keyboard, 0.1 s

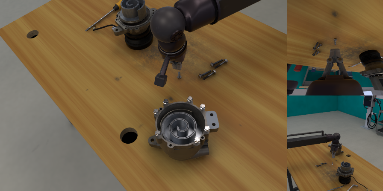R 23 549 489, 10 96 26, -94 0 35, 0. Camera 628, -11 81 58, 99 13 0

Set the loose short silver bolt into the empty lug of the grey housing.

> f10
